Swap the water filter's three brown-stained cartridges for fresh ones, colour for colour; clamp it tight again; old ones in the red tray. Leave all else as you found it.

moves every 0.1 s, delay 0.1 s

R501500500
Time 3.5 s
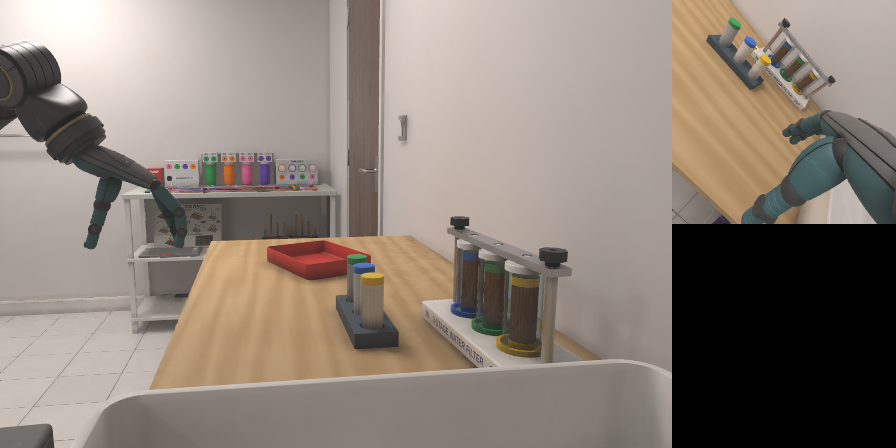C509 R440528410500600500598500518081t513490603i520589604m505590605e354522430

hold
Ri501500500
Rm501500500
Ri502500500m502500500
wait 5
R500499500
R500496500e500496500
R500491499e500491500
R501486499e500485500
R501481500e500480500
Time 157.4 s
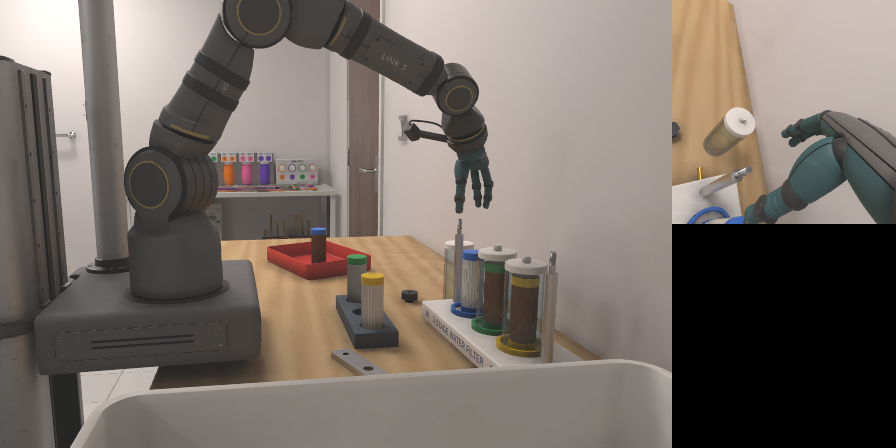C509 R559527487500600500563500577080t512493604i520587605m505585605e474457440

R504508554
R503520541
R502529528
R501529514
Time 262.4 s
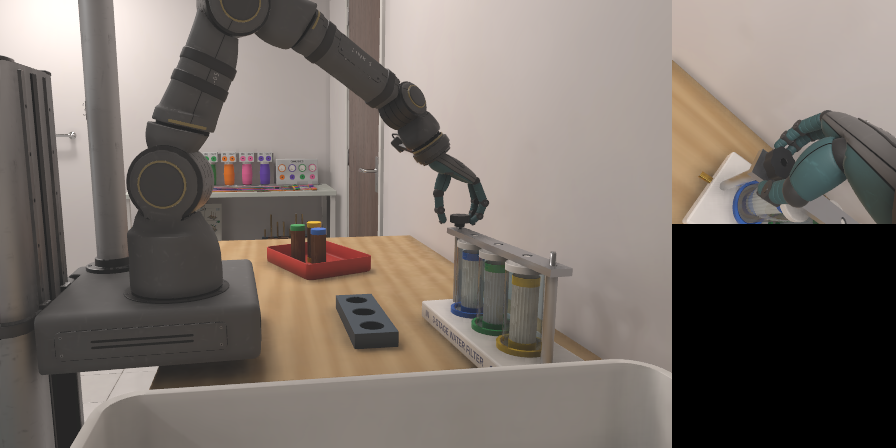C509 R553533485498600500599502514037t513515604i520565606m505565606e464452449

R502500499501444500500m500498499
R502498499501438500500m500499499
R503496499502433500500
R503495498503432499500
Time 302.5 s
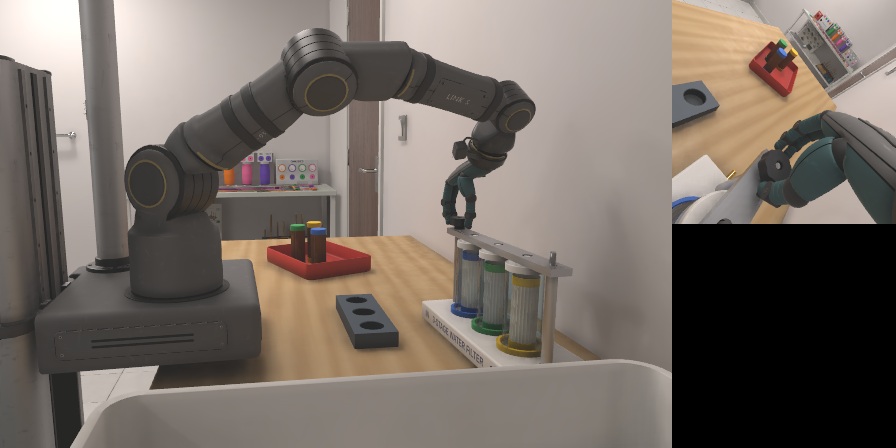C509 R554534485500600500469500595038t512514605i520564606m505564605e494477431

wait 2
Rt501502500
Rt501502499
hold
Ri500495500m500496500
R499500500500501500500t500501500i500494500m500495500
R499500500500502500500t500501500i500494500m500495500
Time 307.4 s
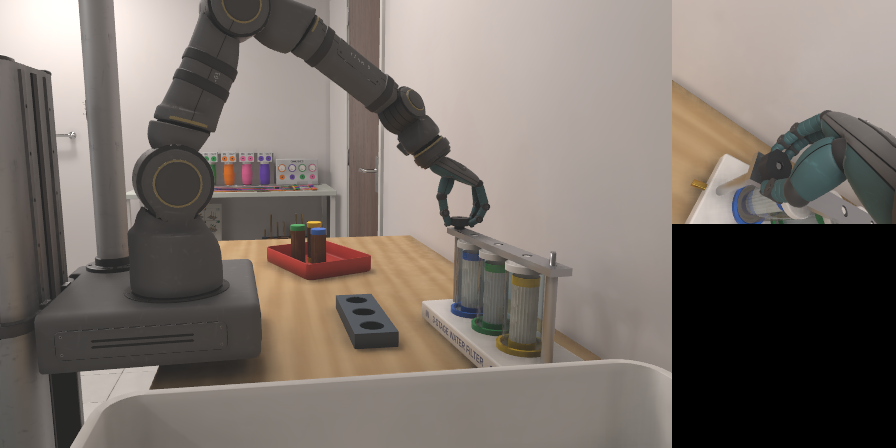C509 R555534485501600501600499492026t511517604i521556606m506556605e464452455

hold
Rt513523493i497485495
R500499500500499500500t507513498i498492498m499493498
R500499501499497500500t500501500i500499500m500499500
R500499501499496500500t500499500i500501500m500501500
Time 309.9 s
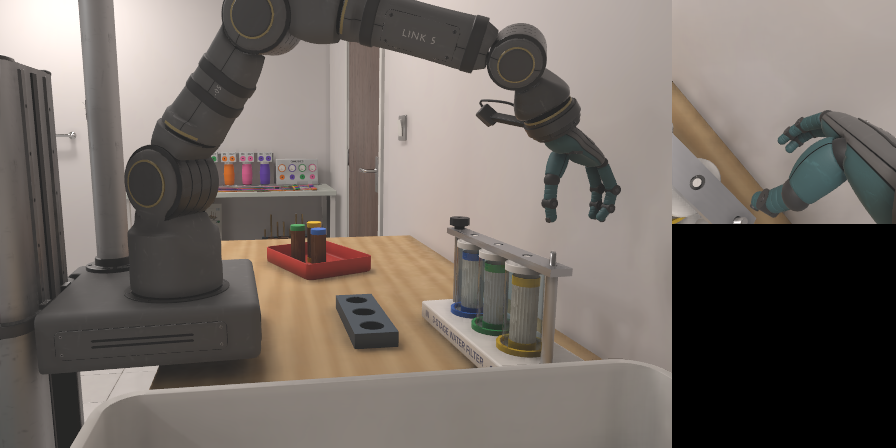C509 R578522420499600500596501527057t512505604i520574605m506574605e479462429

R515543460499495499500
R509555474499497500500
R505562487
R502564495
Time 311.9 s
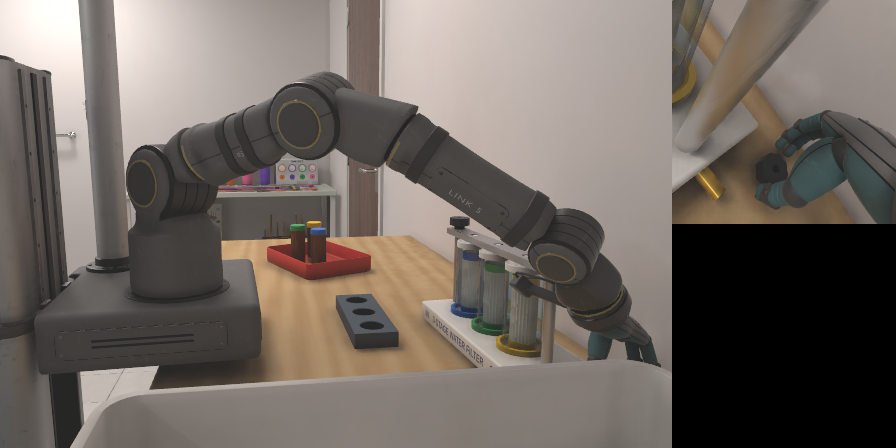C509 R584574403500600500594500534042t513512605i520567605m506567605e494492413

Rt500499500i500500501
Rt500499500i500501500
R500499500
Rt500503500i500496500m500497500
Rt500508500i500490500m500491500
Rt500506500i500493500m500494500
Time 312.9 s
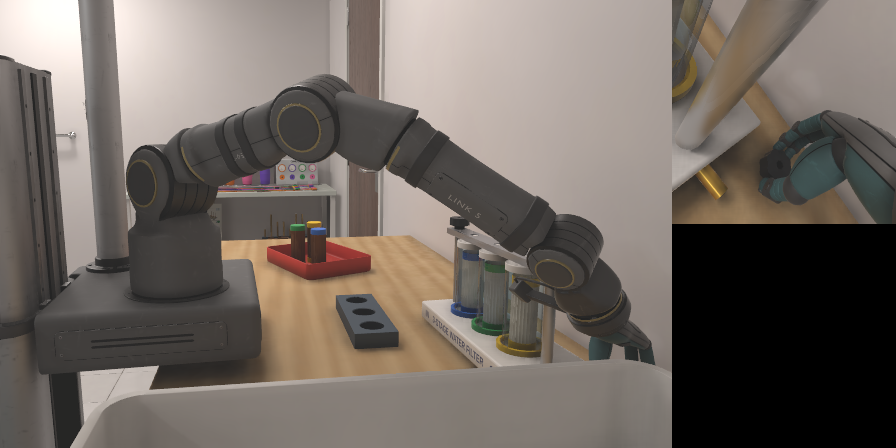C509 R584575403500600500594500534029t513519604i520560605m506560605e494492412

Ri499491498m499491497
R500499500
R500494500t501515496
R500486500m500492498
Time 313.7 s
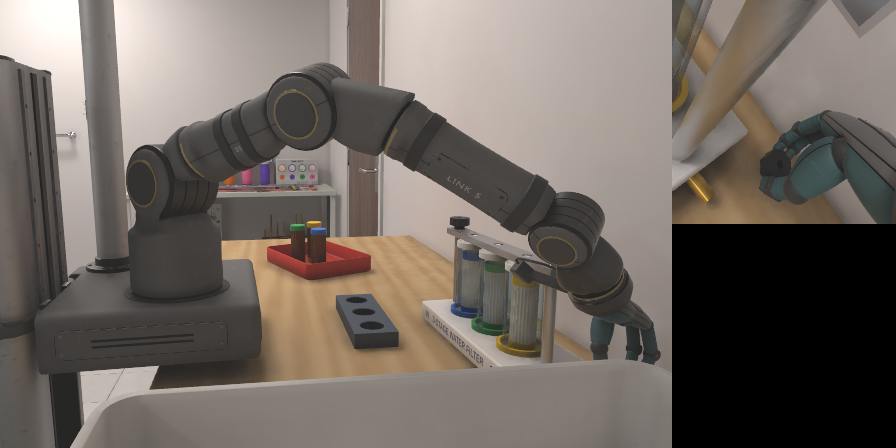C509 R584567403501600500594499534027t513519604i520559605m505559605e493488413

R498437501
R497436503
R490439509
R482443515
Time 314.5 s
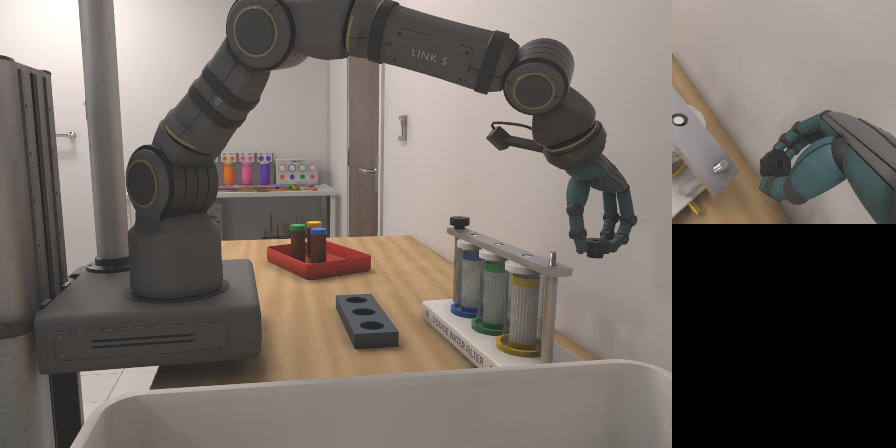C509 R575528410501600500594499534027t513519604i520559605m505559605e479464423

R484496515
R491505508
R497507503
hold
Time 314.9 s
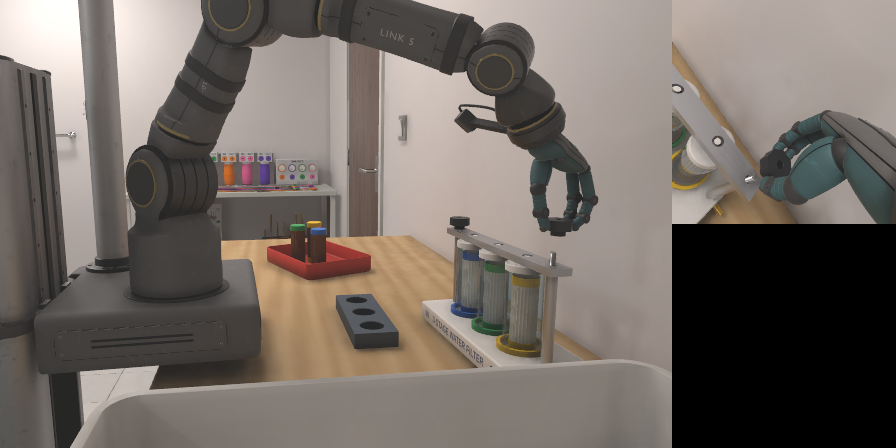C509 R568524416500600500594500535027t513519604i520559605m505559605e472458427

hold
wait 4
R501500499
hold
hold
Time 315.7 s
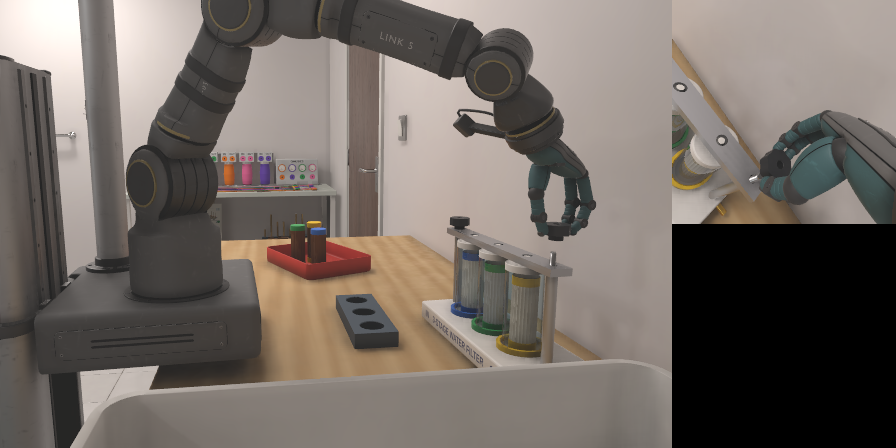C509 R568525417500600500594500535027t513519604i520559605m505559605e472459427

hold
R500500500
R499502500
R498504499
R497505498
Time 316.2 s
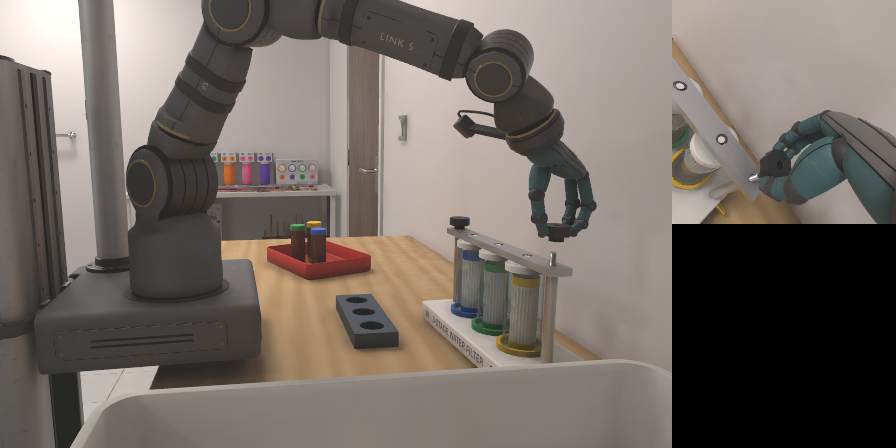C509 R568526416500600500594500535027t513519604i520559605m505559605e473459426

R498506498
R499507499
R500507500
R500507500
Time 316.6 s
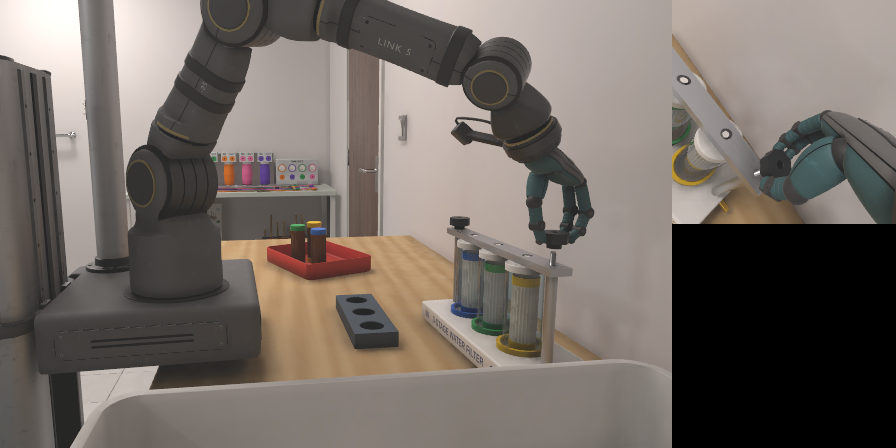C509 R567528416500600500594500535027t513519604i520559605m505559605e472459426

R500506500t500516496i499493499
R500507500
R501507500
R501507500
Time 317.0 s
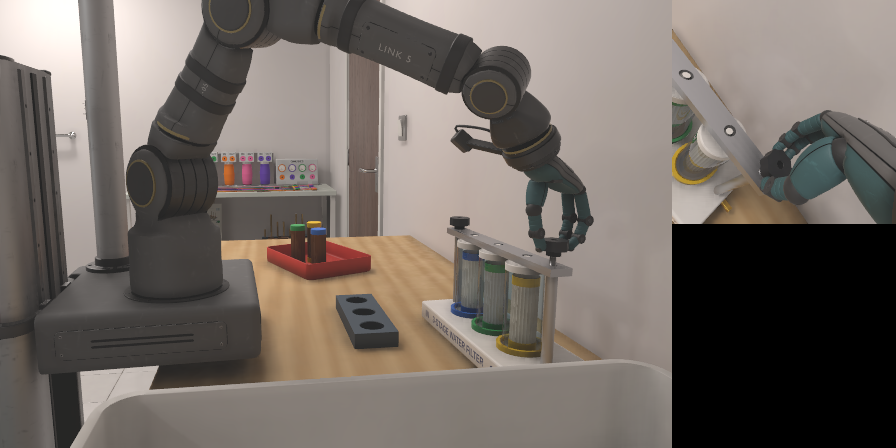C509 R567531416500600500594500535027t512520604i520559605m505559605e473459426

R500507500
R500506500
hold
R501500500
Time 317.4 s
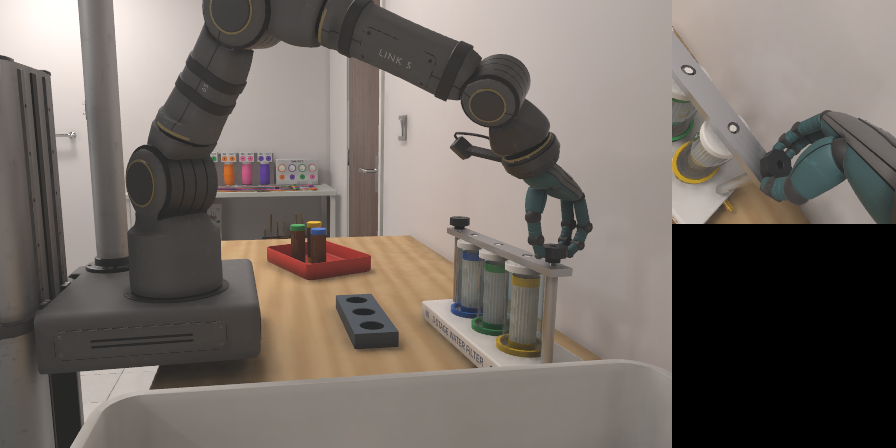C509 R567532416500600500594500535027t512519604i520559605m505559605e473460425

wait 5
R501500500500504500500
R501500500500509500500
R501500500500520500500
R500501500500531500500
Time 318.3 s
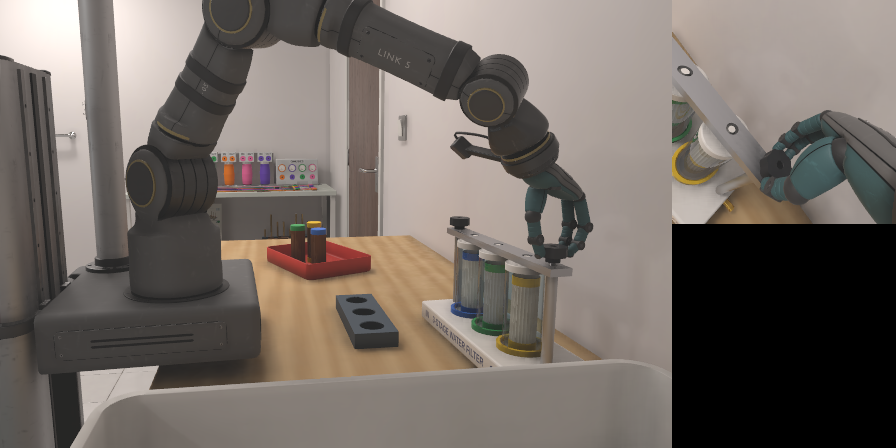C509 R567532416500600500595500531027t512519604i520559605m505559605e473459426

R500501501499542500500t502515496m500493498
R500502501500549500500
R501502501500553500500
R501501501500555500500
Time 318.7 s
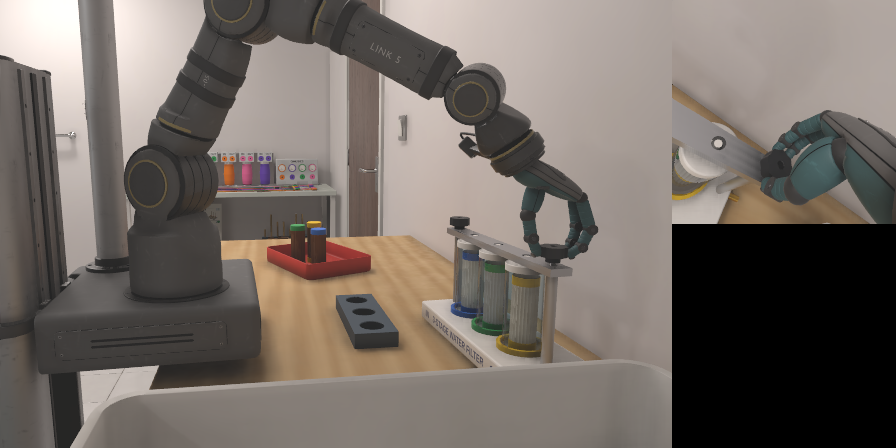C509 R567532416500600500599500487027t511520604i520559605m505559605e472456436

R502501501500557501500
R502501501499560500500
R502500501499563500500
R502500501498565500500
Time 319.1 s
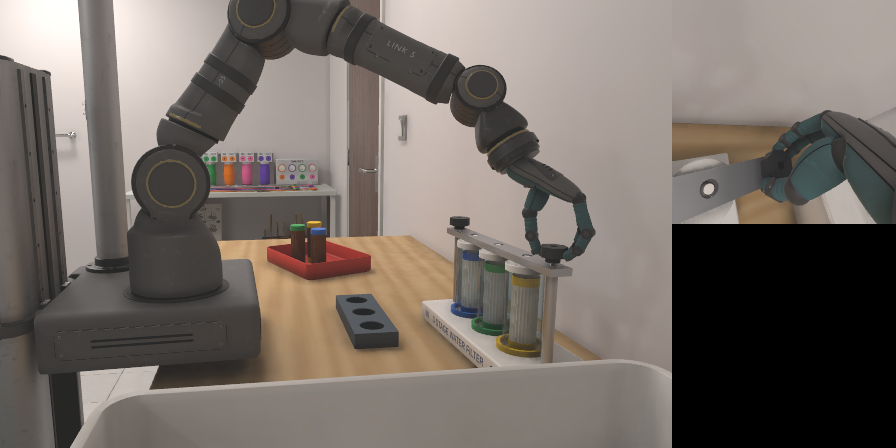C509 R568532416500600502569501428027t511520604i520559605m505560605e477458452

R502500500499566501500t504514497
R502500500499565501500
R502501501500557501500
R502501501500537501500
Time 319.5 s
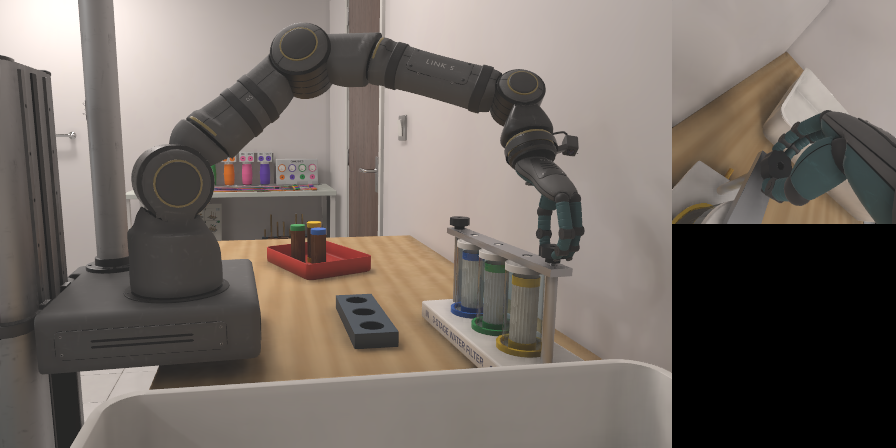C509 R568532416501600500498500400027t510519604i520558605m505560605e490472461

hold
hold
Rt506514497i499493498
R501501501
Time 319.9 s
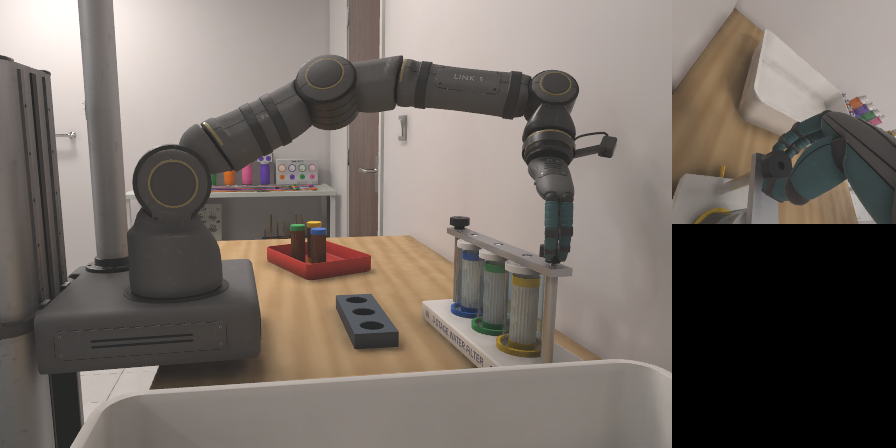C509 R568532416500600499466500406027t510520604i520559606m505560605e498482458

hold
hold
R501500500500500500500
hold
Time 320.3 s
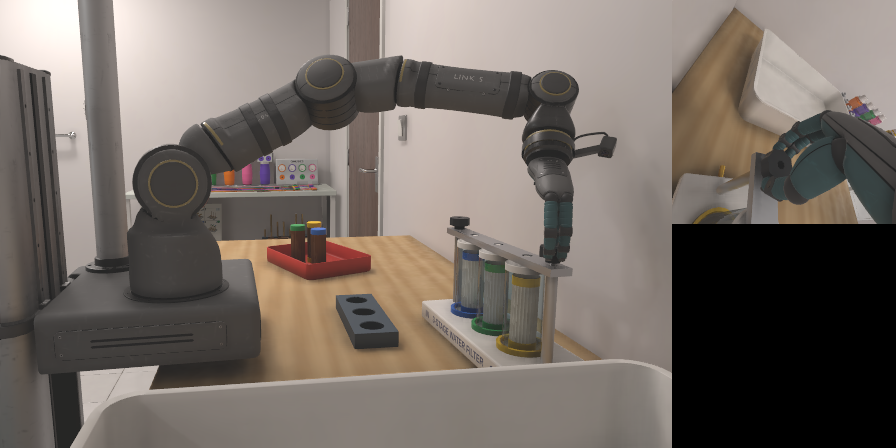C509 R568532416500600499466500406027t511520604i520559605m505560605e498482458

hold
hold
R502501500501498500500t504510498i499494499m500494498
R502501501501494500500t501503500i500498500m500498500
R502501502501486501500t500499500i500501500m500501500
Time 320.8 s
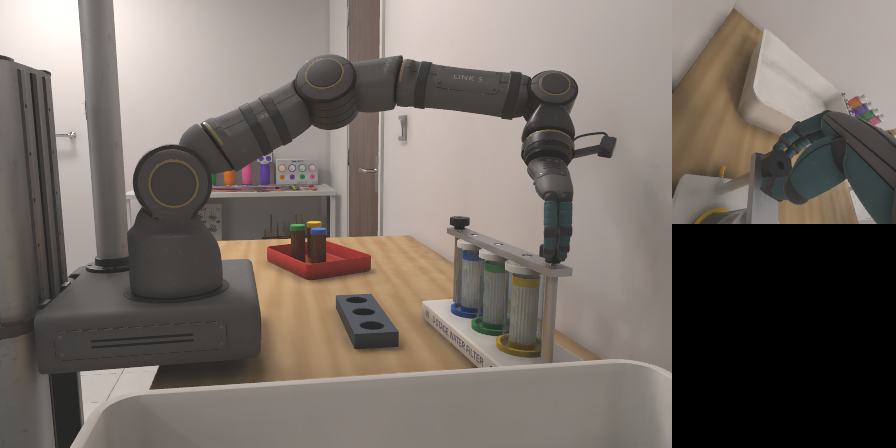C509 R568532416501600499466499406027t511520604i520559605m505560605e498482458

R502501502501476501500t500499500i500501500m500501500
R501501502501462501500t500498500i500502500m500502500
R500500501501450500500t500497500i500502500m500502500
R498500501500443500500t500497500i500503500m500502500
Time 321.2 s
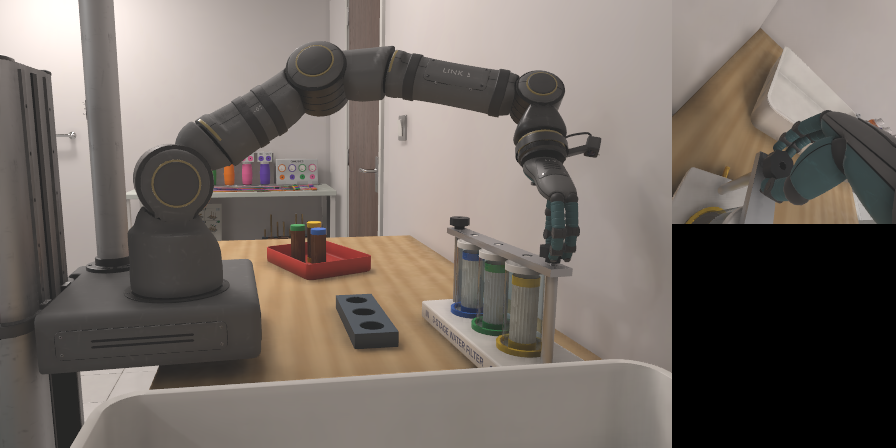C509 R569532416500600500490500400031t511518604i520561606m505563606e493475461

R498500501500440500500
R499500500500439500500t501498500m500500499
R499500500500440500500
R500500499500442499500t501499500m501499500
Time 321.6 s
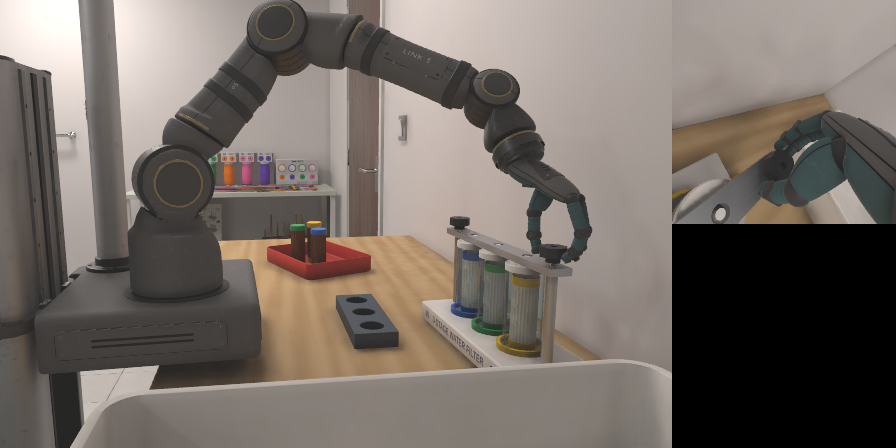C509 R568533417499600500557501418036t511516604i520564606m505565605e479461456

R500499499500444499500
R501498498500445499500
R501498498500445499500
R501497498501444499500
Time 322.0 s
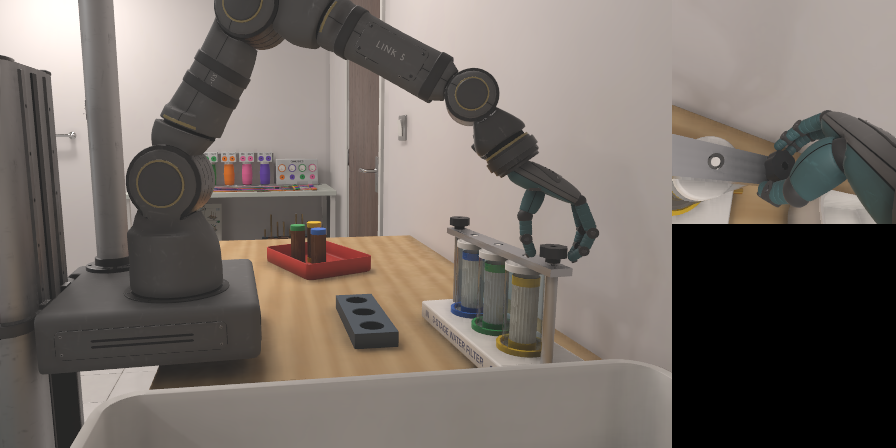C509 R567533417499600499596501473037t512515604i520564606m506564605e472456441

R502498498502442499500
R502498499502440500500
R502498499502439500500
R502498499502439500500
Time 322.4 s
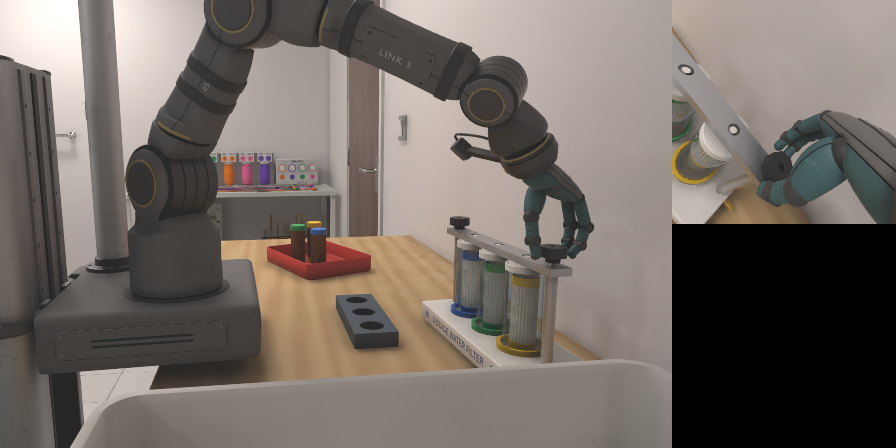C509 R568533417500600498591501541037t512515604i520564606m506564605e474460425

R502499498502439500500
R501500498502452500500t500501500
R499502498501472501500
R499501499
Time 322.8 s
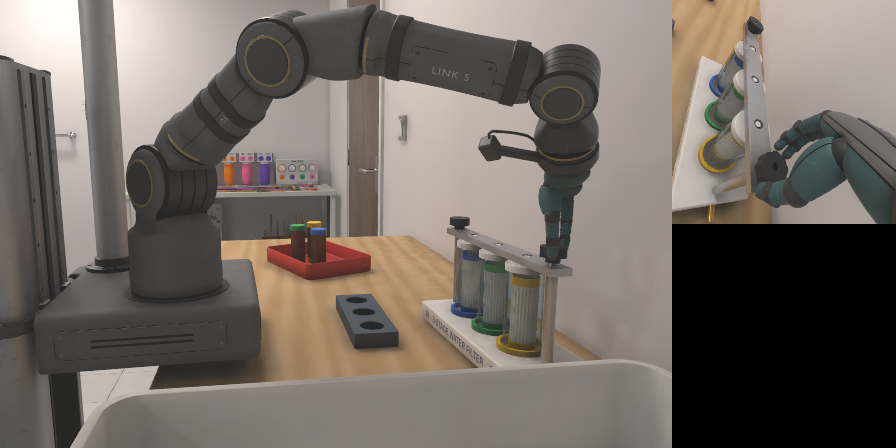C509 R568532416501600499543500590038t513513605i520564606m506564605e486476415

hold
hold
Ri500498500m500499500
R500500500501501500500t500505500i500494500m500495500
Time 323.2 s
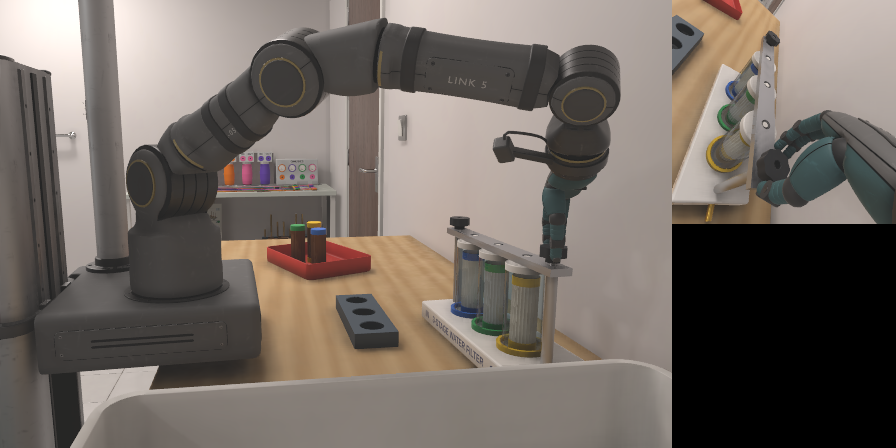C509 R568532416500600500534500594037t513514605i520564606m506564605e488479415

R500500500501502500500m500495500
R500500500501504500500t500502500i500494500m500495500
R500499500500506500500t500499500i500497500m500495500
R500500500500512500500t500506499i499497499m500498499
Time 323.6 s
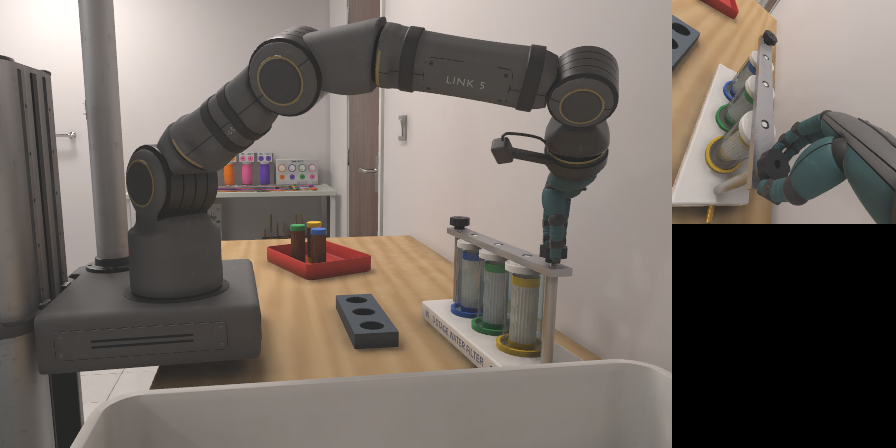C509 R568532416500600501537499593030t513516605i520559606m506558606e488479414

R499500500500521500500t501513497i499495498m500497498
R499500500500535500500t502518496i499493498m499495498
R500499500500548500500t503516496
R500499501500557500500t503516497i499492498m500494498
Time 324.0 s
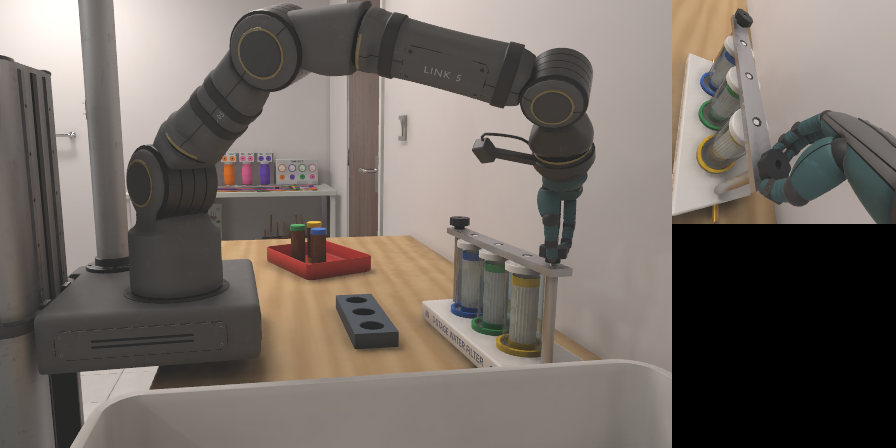C509 R568533416500600501562500578027t511518604i520558605m505557605e483472416

R499500501500560500500
R499500501500561501500t504516497
R499500501500560501500
R499500501500558500500
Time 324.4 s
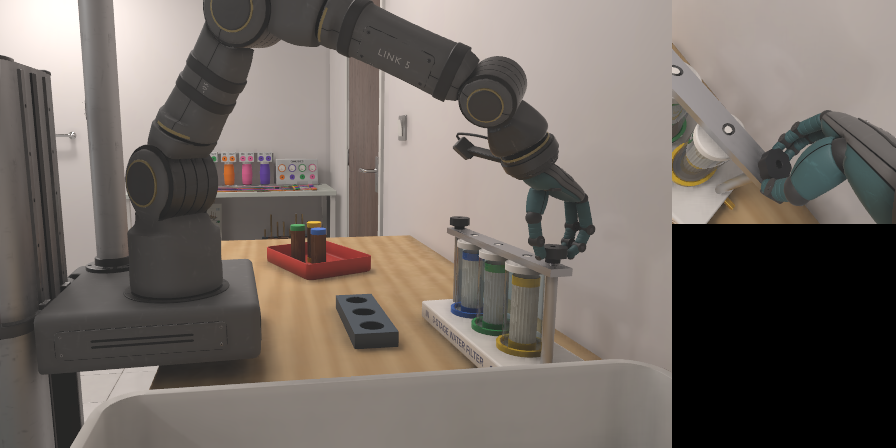C509 R568533416499600501598501518027t511519604i520558605m506558605e473459426

R499500502500557500500
R500500502500557500500
R500500502499558500500
R501500502498560501500
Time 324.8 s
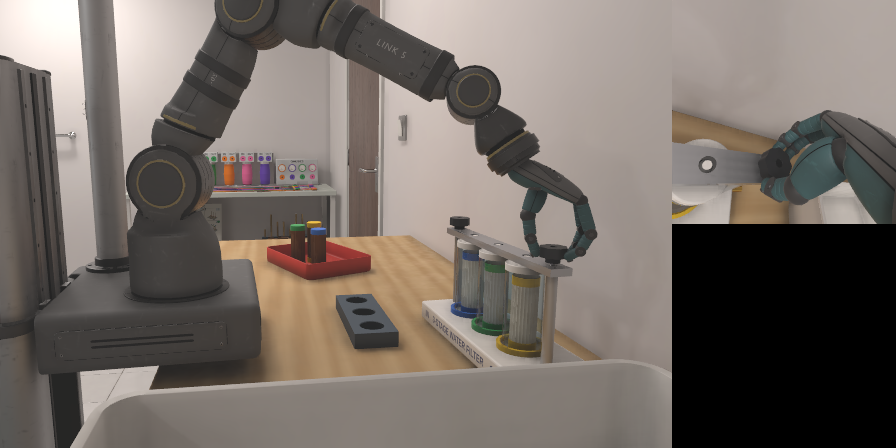C509 R567533416499600502587502451027t511519604i520559605m506558605e473456443

R501499502498561501500t505514497i498490498m499493498
R501499502498561501500
R501499502498561501500
R501499502498561501500
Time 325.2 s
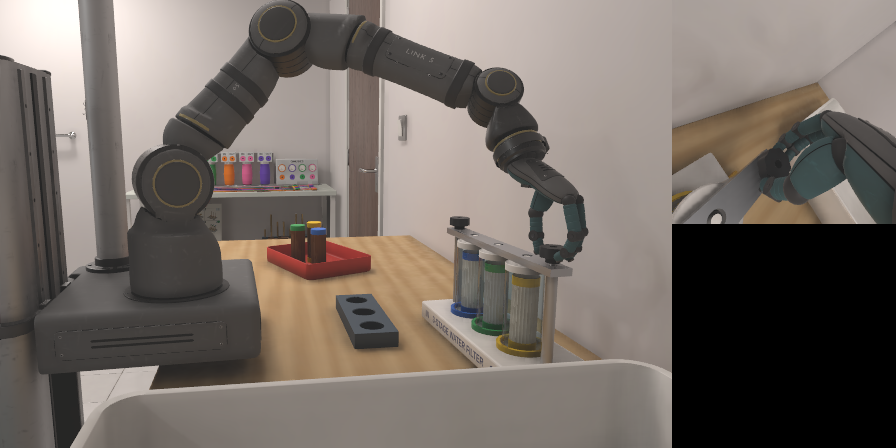C509 R567533416500600502532502405027t512519605i520559605m505557605e482463457

R502500502499560501500
R501500503499544501500
R501500502499524501500
hold
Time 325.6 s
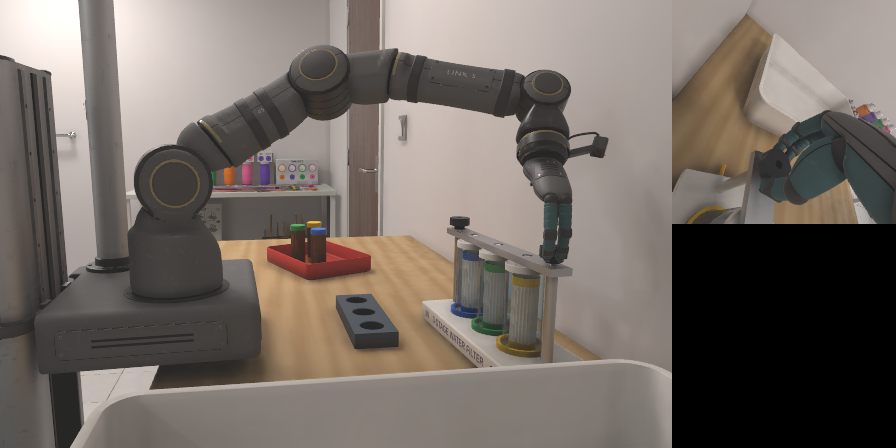C509 R567533416500600501468501405027t512518605i520559605m505557605e496480458

hold
hold
R501500501500498500500t503513497i499492498m500495498
R501500501500495500500t501505499i500497499m500498499
R501500501500486500500t500499500i500501500m500501500
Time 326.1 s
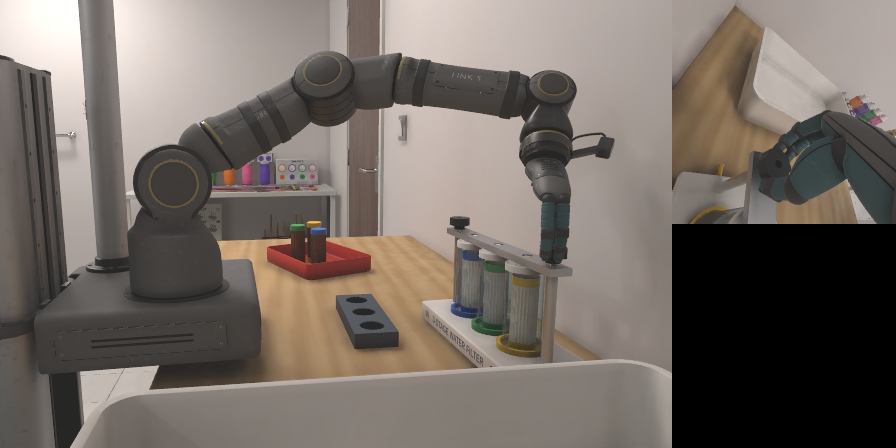C509 R567533416500600500466500406027t512518605i520559606m505557605e497480458

R501500501500477500500t500499500i500501500m500501500
R501499501500462500500t500498500i500501500m500502500
R501499500500450500500t500498500i500502500m500502500
R501500500500442500500t500496500i500504500m500504500
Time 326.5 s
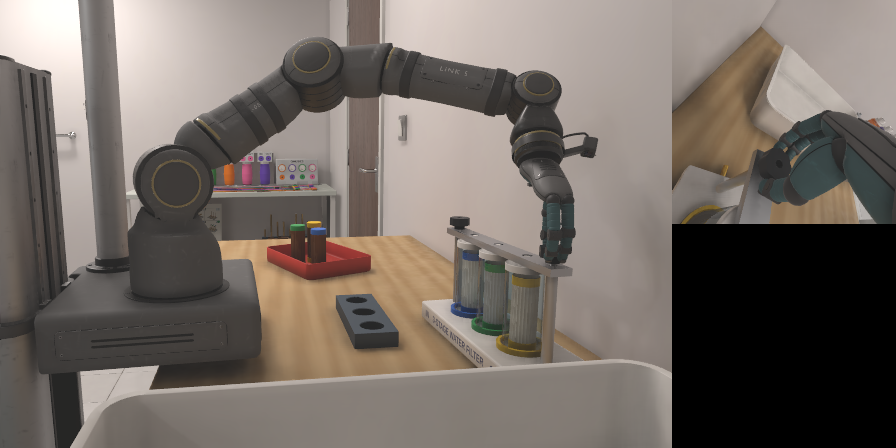C509 R567533416501600501490501401031t512517605i520561606m504560605e491474460

R500500500500440500500t500497500
R500500500500440500500i500502500
R501500500500440500500t501500500m501501500
R501500499500441499500
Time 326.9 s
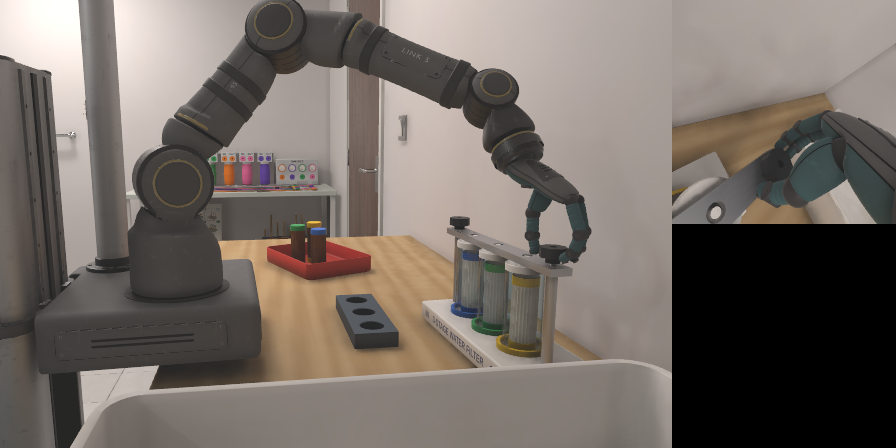C509 R567533416499600501557501418038t512514605i520565606m504563605e479460456

R501499499500443499500t500501500
R501498498500444499500
R502498499501444499500i500499500
R503498499502442499500
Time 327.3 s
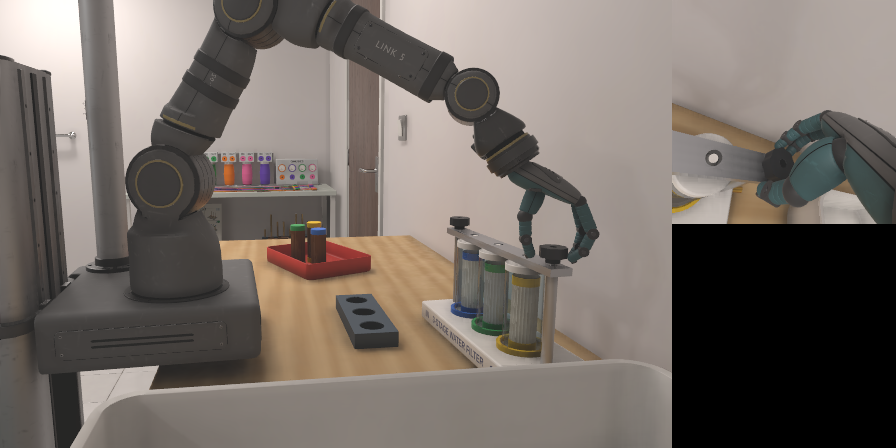C509 R567533416498600500597501474037t513514605i520565606m505564605e472456440

R503498500502441499500
R502498500502440498500
R502498501502439499500
R501499500502439499500
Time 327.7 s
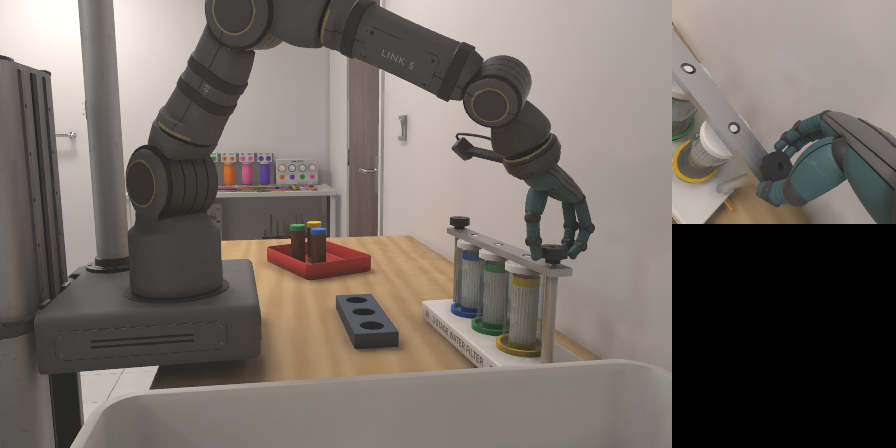C509 R568533416499600499590501543037t513514605i520564606m505564605e475461424

R501500500502440500500
R500501499501454500500
R500501500501474501500
hold
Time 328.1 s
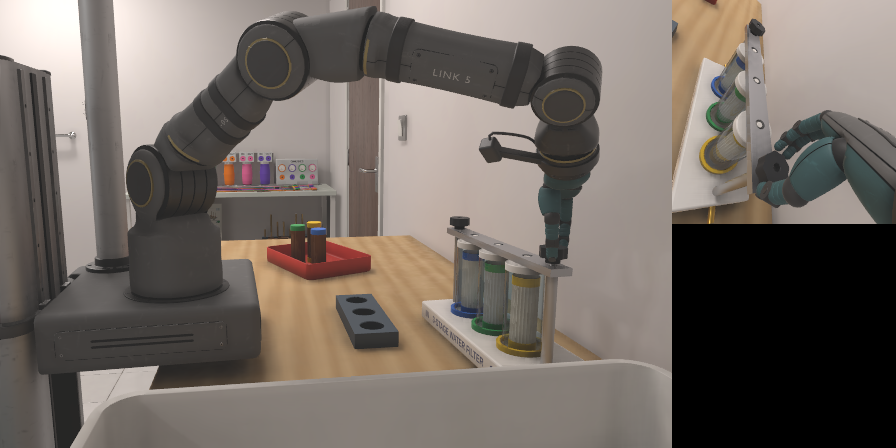C509 R568532417501600500542500591038t513514605i520564606m505564605e486476415

R499500500
hold
Rt500502500i500498500m500499500
Rt500505500i500494500m500495500
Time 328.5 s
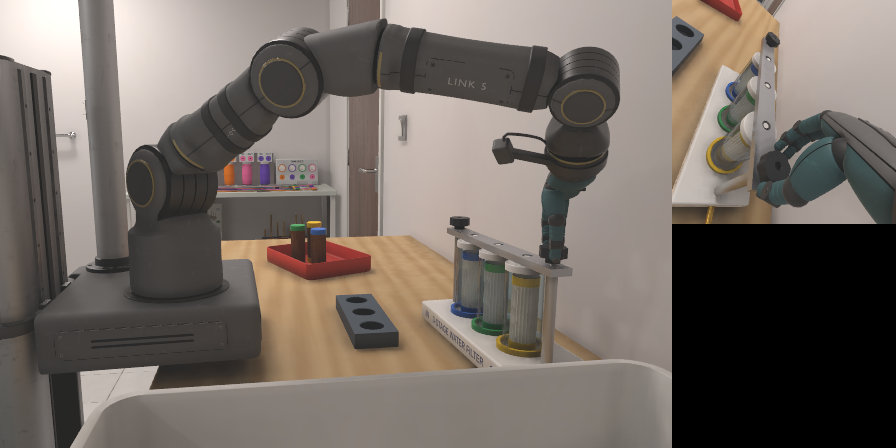C509 R568533416500600500534500594037t512514605i520564606m505564605e488479414

R500499500500502500500t500505500
R500499501500503500500t501500500i500494500m500495500
R500500501500505500500t500499500i500495500m500495500
R500500501500510500500t500505499i500498499m500499500
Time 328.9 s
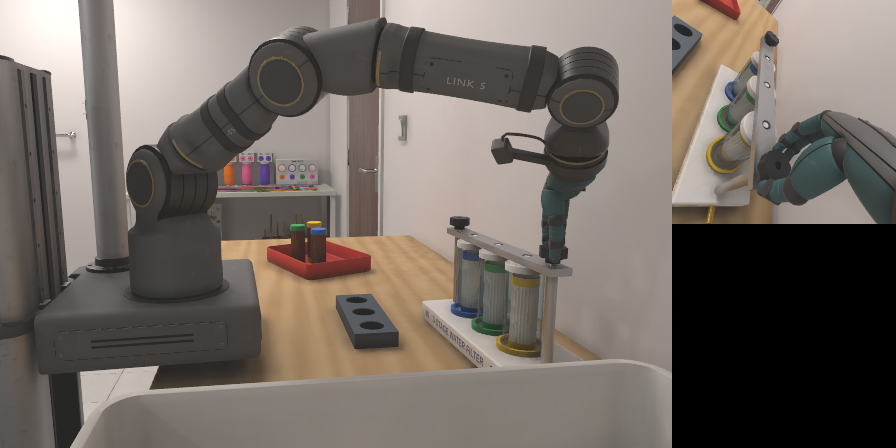C509 R568533416500600500535500593030t512516605i520559606m505559605e488479414

R500500500500518500500t501512498i500497499m500498499
R500500500500531500500t502518496i499495498m500496498
R500499500500545500500i499493498m500495498
R500499500500555500500t503517496m500494498
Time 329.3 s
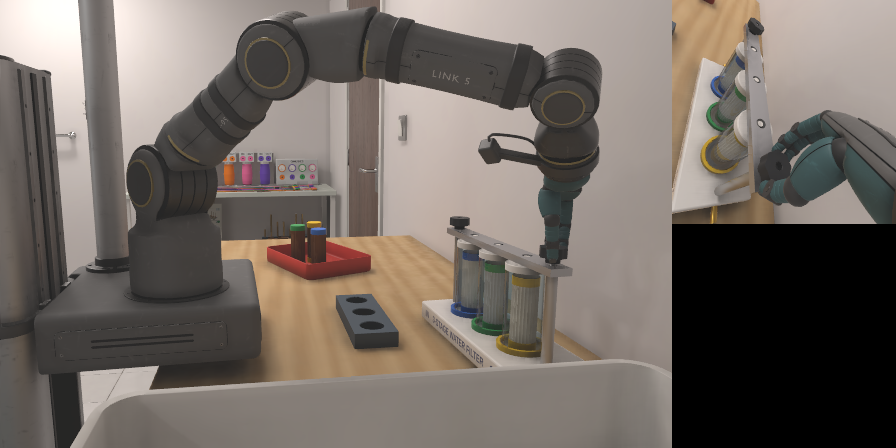C509 R568533416500600501553500585028t511517604i520557605m505557605e483473415

R500500500500559500500i499493498
R500500500500560500500
R499500500499561501500
R499500501499560501500
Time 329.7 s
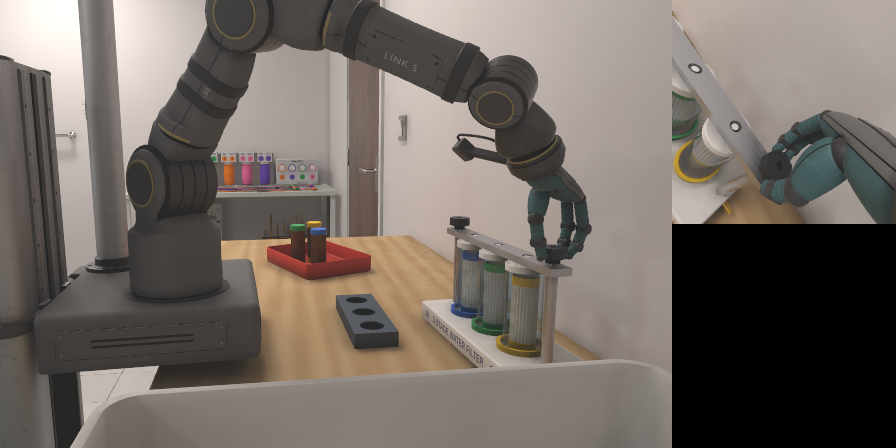C509 R568533416500600501595500532027t511518604i520557605m506557605e474460425

R500500501500557500500
R500500501500556500500t505515497i499491498m499492498
R500500501500558500500
R500500501499560500500
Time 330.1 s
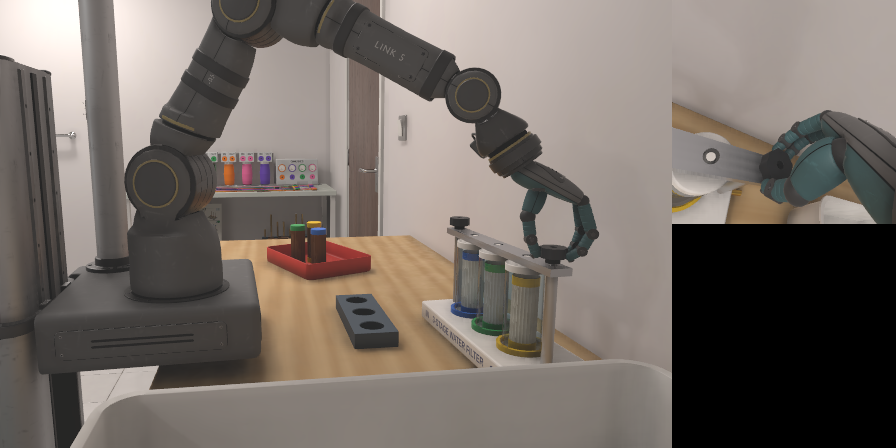C509 R568533416499600502593501464027t511519604i521558605m505558605e473456442

R500499501498561500500
R500499501498561501500
R500499501498561501500
R500499501498561501500
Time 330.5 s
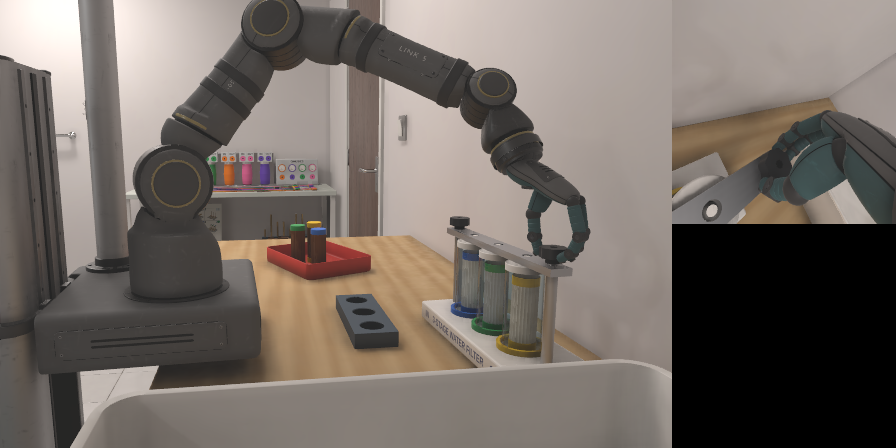C509 R567533416500600502546502411027t513518604i521558605m505557605e481462457

R500499502499561501500
R500500502499550501500
R500500502500531501500
hold
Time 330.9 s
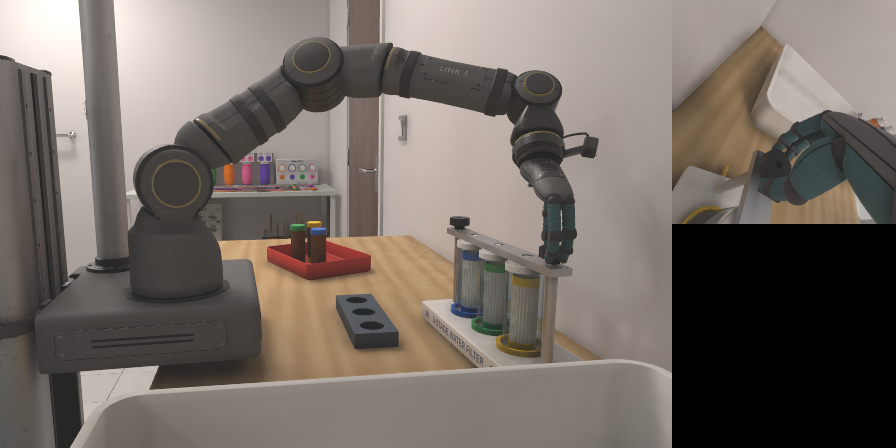C509 R567533416501600501477501403027t513518604i521558605m505557605e494477459

hold
Rt502514497i498491498m500494498
Rt501515497
R501500501500498500500t501508499i499495499m500497499
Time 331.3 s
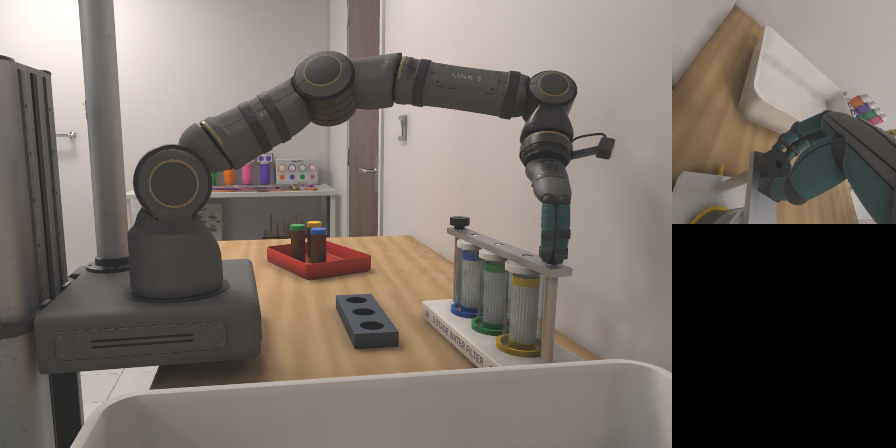C509 R567533416500600501466501406027t514518604i521558605m505557605e497480458

R501500501500497500500t501500500i501500500m500499500
R501500501500491500500t500499500i501501500m500501500
R500500501500483500500t500498500i500501500m500501500
R501500500500470500500t500498500i500502500m500502500
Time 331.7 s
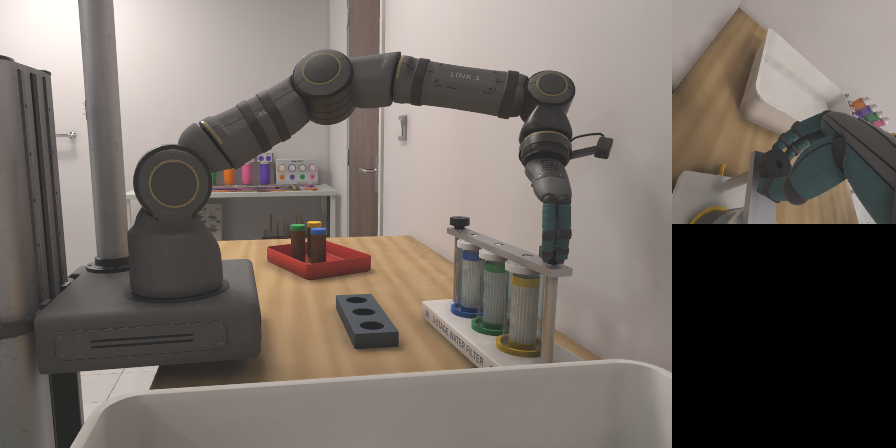C509 R567533416500600501469501405030t514517605i521560606m505558605e496479458

R501499499500456500500t500497500i500502500m500502500
R501499499500446500500t500497500i500503500m500503500
R500499500500441500500t500498500
R500500500500440499500t499500500m500503500
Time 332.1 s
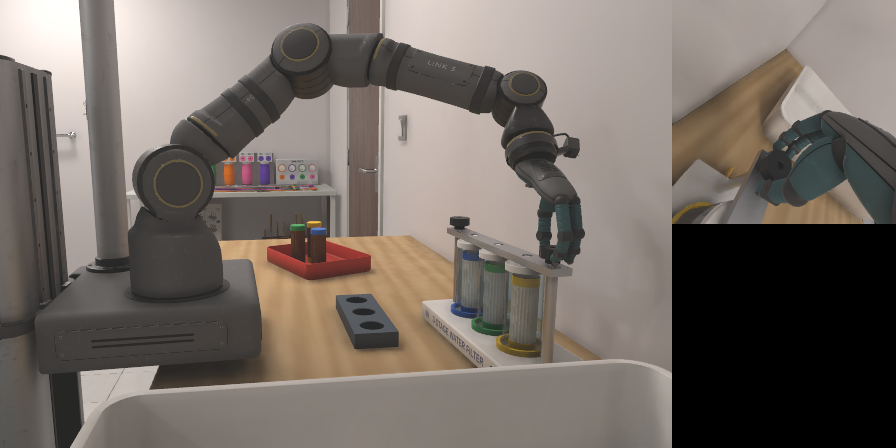C509 R568533416500600501515501401035t514514605i521562606m505561605e487468460

R501500500500440499500i499501500
R501500500500440499500m501501500
R501500500500442499500
R501499499500444499500
